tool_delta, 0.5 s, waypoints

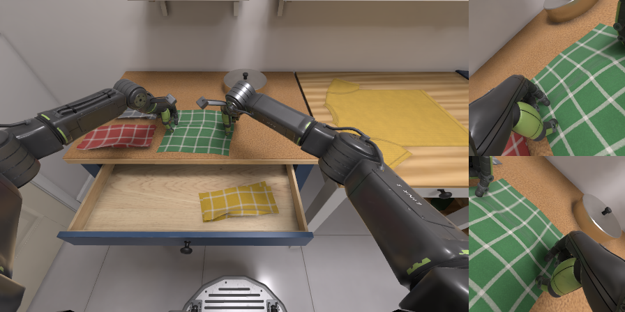R -30 491 541, -8 100 -4, -17 2 98, 16, tips 15 25 124, 14 70 126, 6 43 74, -10 41 66, -22 39 60. L -228 491 556, 9 100 -3, -18 -2 -98, 14, tips 15 -27 124, 15 -69 125, 6 -44 74, -10 -40 66, -21 -39 59. Base. Head 0 50. Camera 1306, 0 77 64, 100 0 0

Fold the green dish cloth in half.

R500499502501500500489t501507499i501493498m500500497r500500497l501500497 L500501501499500500502t500501501i499498501m500500500r500500501l500500501 E499500
